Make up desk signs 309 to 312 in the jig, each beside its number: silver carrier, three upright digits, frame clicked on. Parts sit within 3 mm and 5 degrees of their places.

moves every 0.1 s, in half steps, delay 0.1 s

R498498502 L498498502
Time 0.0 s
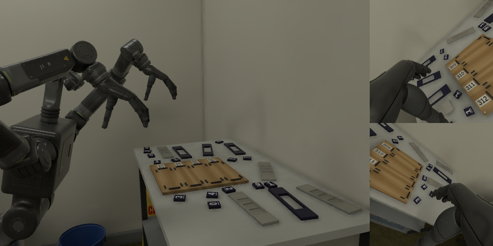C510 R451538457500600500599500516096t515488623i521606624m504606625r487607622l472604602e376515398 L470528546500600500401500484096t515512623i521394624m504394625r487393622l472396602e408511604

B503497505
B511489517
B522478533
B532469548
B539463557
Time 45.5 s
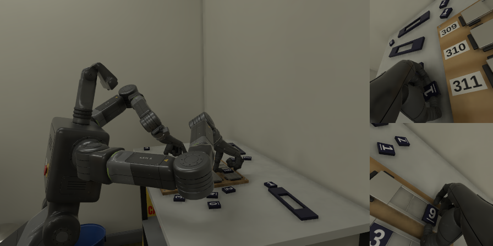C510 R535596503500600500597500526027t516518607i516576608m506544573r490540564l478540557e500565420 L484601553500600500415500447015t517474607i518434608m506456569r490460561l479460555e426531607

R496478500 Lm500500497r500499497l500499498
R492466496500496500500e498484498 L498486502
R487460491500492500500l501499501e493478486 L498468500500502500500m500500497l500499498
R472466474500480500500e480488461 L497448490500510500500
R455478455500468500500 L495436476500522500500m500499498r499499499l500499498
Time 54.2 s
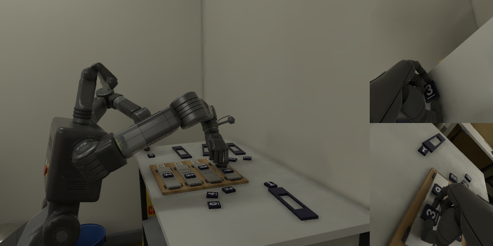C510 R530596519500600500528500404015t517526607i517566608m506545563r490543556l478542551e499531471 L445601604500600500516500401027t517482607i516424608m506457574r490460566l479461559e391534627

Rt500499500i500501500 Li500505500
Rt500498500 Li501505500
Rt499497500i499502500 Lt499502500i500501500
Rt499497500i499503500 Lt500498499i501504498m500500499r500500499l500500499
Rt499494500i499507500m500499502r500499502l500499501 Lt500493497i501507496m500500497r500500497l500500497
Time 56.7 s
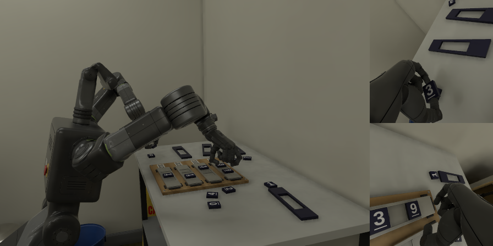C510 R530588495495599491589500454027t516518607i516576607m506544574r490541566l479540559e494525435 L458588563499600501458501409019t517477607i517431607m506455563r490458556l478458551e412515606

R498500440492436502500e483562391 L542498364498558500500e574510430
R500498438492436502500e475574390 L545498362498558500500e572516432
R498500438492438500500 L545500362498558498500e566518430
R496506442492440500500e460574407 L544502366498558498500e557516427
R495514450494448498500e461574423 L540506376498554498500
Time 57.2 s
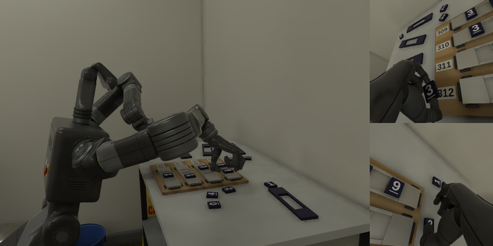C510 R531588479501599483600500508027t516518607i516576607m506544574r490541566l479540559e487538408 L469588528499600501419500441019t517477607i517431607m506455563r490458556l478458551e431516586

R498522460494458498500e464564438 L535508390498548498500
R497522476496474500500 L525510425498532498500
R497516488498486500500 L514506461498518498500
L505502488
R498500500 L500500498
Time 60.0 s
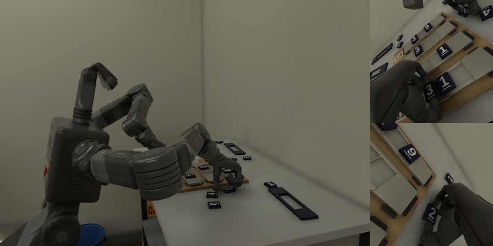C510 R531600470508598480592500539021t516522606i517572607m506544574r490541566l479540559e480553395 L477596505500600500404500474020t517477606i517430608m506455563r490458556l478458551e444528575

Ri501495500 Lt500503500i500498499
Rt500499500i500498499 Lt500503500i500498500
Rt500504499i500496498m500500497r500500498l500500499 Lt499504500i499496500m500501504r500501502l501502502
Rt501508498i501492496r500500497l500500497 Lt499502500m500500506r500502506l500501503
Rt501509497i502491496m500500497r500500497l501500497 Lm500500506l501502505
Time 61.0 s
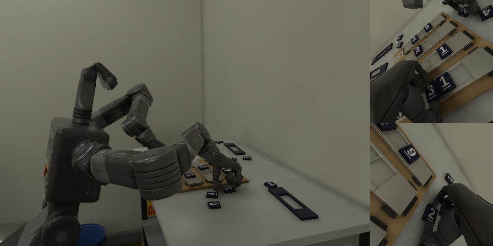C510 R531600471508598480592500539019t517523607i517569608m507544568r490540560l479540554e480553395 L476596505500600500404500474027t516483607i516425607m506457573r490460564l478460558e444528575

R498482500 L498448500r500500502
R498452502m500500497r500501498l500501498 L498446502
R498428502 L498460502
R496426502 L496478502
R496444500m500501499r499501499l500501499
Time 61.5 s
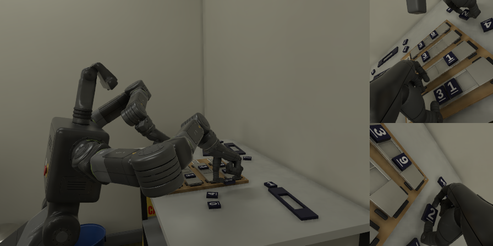C510 R531591471508598480592500539019t517523607i517569608m507544564r490541557l478541552e480551395 L477586505500600500404500474027t516483607i516425607m506457574r490460566l479461559e442525576

R498472500 L498498500
R498490500
Rr500501499
hold
B500500499
B501497491
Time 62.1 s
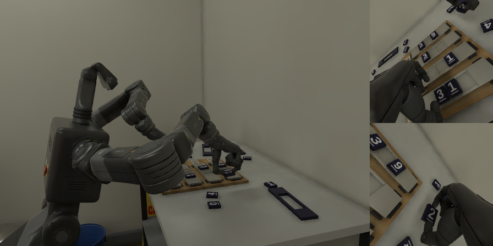C510 R530585470508598480592500539019t517523607i517569608m507545563r490542556l478542551e481549396 L477585505500600500404500474027t516483607i516425607m506457574r490460566l479461559e442524576

B502492476
B504487460
B505483447
B506480438
B506479433
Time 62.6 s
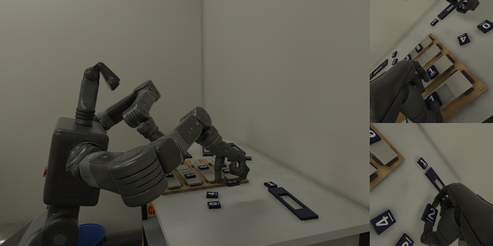C510 R530586446505598479597500526019t517523607i517569608m507545563r490543556l478542551e473549382 L481585487500600500401500487027t516483607i516425607m506457574r490460566l479461559e454524565

B506479433
B505480438
B504483448
B503488461
B502493476
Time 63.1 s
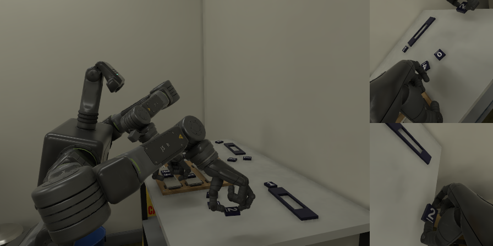C510 R522586406500598479600500504019t517523607i517569608m507545563r490543556l478542551e451549355 L484586457500600500400500509027t516483607i516425607m506457574r490460566l479461559e475524538

hold
hold
hold
hold
hold
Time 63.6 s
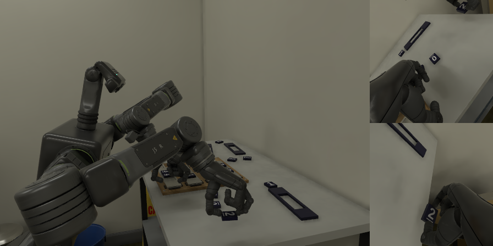C510 R521585402500598479600500501019t517523607i517569608m507545563r490543556l478542551e446549351 L484585454500600500401500512027t516483607i516425607m506457574r490460566l479461559e478524533

R496498506 L499498510500502500500
R491496517 L500498526500506500500
R482496539500498500500 L504498558500514500500
R472498558500494500500 L506500591500522500500
R463500580500492500500 L507500621500528500500
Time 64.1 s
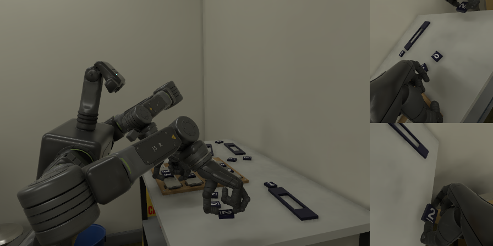C510 R518586406500598479600500502019t517523607i517569608m507545563r490543556l478542551e448548352 L485585461500600500402500519027t516483607i516425607m506457574r490460566l479461559e479525540

R456500593500492500500e538460528 L504500634500532500500e469536670
R452500599500492500500e544452539 L497502638500534502500e451544677
R452500599500492500500e549448547 L489502640500536502500e425556678
R452502599500490500500e555450555 L484502637500536500500e403566668
R452500599500490500500t500511495r500501500e556448564 L480500637500536500500e378570655
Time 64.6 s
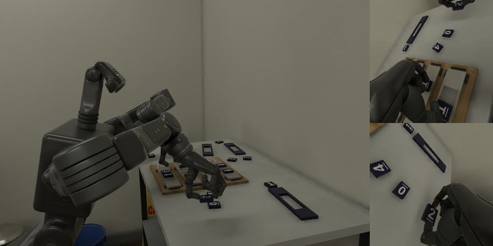C510 R508586430502598479600500509019t517523607i517569608m507545563r490543556l478542551e458538360 L485586495500600500411500546027t516483607i516425607m506457574r490460566l479461559e469535582

R452500599500490500500e557446576 L472500637502536500500e357574637
R452502599502492500500e555446588 L466502636502536500500e341576614
R452502601502492500500 L460500634500536500500e326574591
R452502599502492502500 L454502633500536500500e322568563
R454500599500490502500 L448502633500536500500
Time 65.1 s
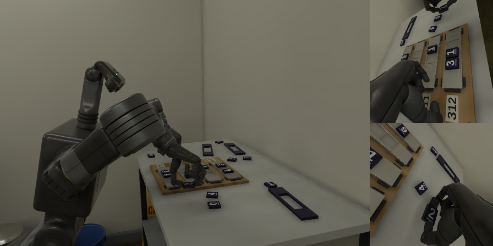C510 R496587455504598479599500517019t517523607i517569608m507545563r490543556l478542551e472524381 L477587529500600499430500571027t516483607i516424607m506457574r490460566l479461559e433554615

R454500597500490500500 L442502629502536500500
R452504595502490500500 L436504628502536500500
R454506591502492500500e517474611 L432508624502536500500e371542484
R461508580502494500500 L433518610502532500500e393538477
R468510564500494500500 L440528590502526502500e417530477
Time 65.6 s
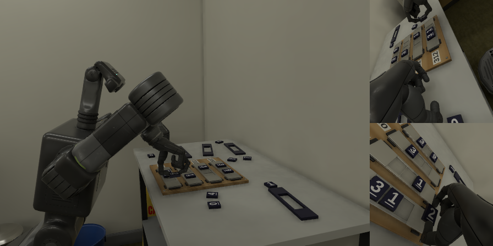C510 R485588480505598479597500524019t517523607i517569608m507545563r490543556l478542551e480515409 L461589561501600499454501589027t516483607i516424607m506457574r490460566l479461559e392567618

R479512541 L458528562502518502500
R489510519 L476524533502510502500
hold
R500500498502498500500 L498504502
L500498500502502500500
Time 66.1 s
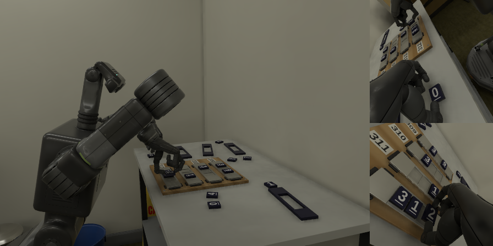C510 R481591488506598479596500527019t517523607i517569608m507545563r490543556l478542551e481514422 L454595573500600499464501593027t516483607i516424607m506457574r490460566l479461559e378572614

hold
L498498498
hold
hold
R500500496
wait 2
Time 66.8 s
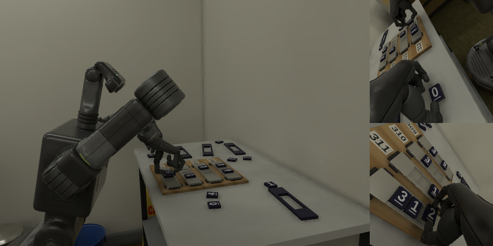C510 R481591488506598480596500527019t517523607i517569608m507545563r490543556l478542551e482514421 L454595573500600500465500594027t516483607i516424607m506457574r490460566l479461559e378571614

R498498496
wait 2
R500512498500502500500 L500514498
R500524496 L502530498
R500526496500502500500 L500532498
R500518498 L500522498
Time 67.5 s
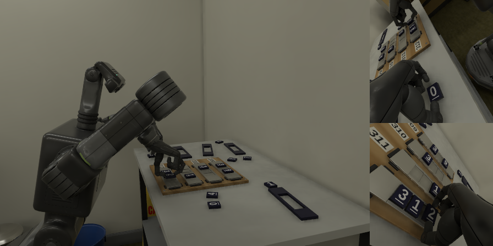C510 R482593487505598480596500526019t517523607i517569608m507545563r490543556l478542551e483515422 L454598573500600500465500594027t516483607i516424607m506457574r490460566l479461559e378571614

L498510498
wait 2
L500498498
hold
Li500499500
hold
L502498496
hold
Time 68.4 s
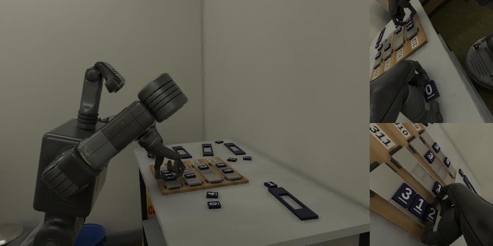C510 R482595488506598480597500526019t516523606i517569608m507545563r490543556l478542551e483516423 L454601573500600500465500594028t516483607i516424607m506457574r490460566l479461559e376571613

L500498496
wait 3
R498500496t500505498i501494498 Lt500495500i500505501
R498498496t500501500i500499500
Rt500499500i500501500 Li501505500
R500496498t500498500i500502500 Li501505500
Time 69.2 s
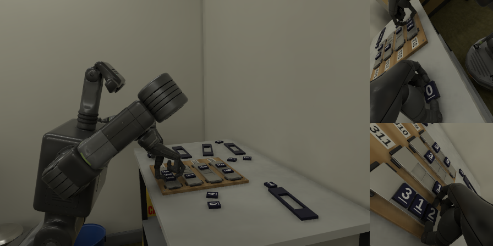C510 R482595487506598480597500526019t516523606i517570608m507545563r490543556l478542551e483516423 L454601572500600500465500594022t516479607i516427608m506457574r490460566l479461559e377571613

R500488498t500497500i500502500 Lt501499500i501505500
R500478498t499496500i499503500 L500496498t500499499i500503499m500500499
R502470492502496500500t499496500i499505499m500499505r500500503l500499501 L498482498t500494498i500506497m500500497r500500497l500500498
R509466485504488500500t500498500m500498507r500498506l501498505 L500464496502498500500t500490497i501509496
R522472467508472502500m500498507r500499504l500498504 L509446491502494500500m500500497r500500497l501500497
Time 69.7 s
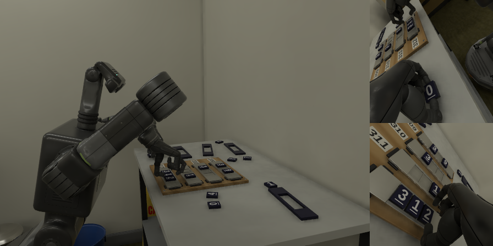C510 R482592487506598480596500527026t516519606i516574608m507545564r490543557l478542551e482515421 L454600572500600500465500594019t517478606i517431607m506456573r490460565l479460559e377571614

R535482450512458505500m500500506r500498505l501498504 L521438479500488502500t501489497i502512496m500500497r500500497
R548492435515444509500r500499504l500499504e483576323 L549450459500474502500m500500497l501499498
R555496427517436513500r500498503 L576468441500460500500m500500497r500500497l500500498
R557498425515434513500m500500501r500500502l500500502 L591486427500450500500m500500497l500500498
R557500427513436513500r500500502l501500501 L597494424500446500500m500500497r500499497l500500498
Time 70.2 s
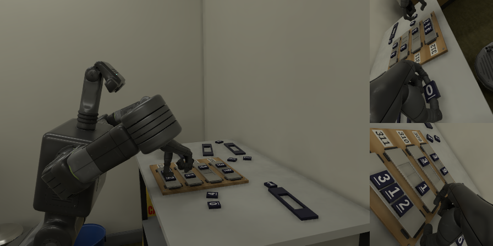C510 R491588475504600493579501561027t516518607i516576608m507544573r490540564l478539558e478529385 L463588565499600500450499586019t517477607i517431608m506456568r490460560l479460555e389567617

R554498431511438513500 L597498424500446498500
R554498435509440515500e473580446 L595500426500448498500m500500497r500499498l500499498
R554498433509438515500e494580472 L595500422500448498500e637464486
R556504429507434516500e512568495 L603500418500444498500e652456467
R554512431505434518500 L610498413500440498500m500499499r499499499l500499499e664452446
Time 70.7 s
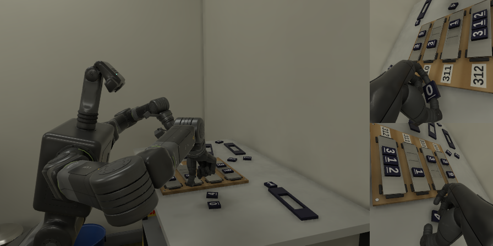C510 R505588459492600502537501593027t516518607i516576608m507543574r490540566l479539559e470552364 L487588546498600500417499555019t517477607i517431608m506456563r490459557l479459552e420560618

R548520441503442516500 L614498411500436498500e667454424
R535526456501454512500 L614498411502436498500
R520526473500472506500 L612500413502438498500
R509518489500486502500 L607502416502440496500
R500508496 L593508426502446496500
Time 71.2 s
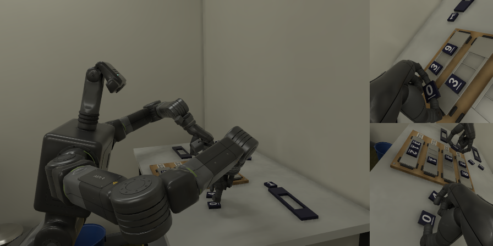C510 R515594445479598499494500600027t516518607i516576608m507543574r490540566l479539559e476560369 L516588524498600500400498506019t517477607i517431608m506455562r490458556l478458551e460549598

L574512442500456498500e572488402
L546512465500472498500
L523508485500486498500
L506504498
L502500502500498498500
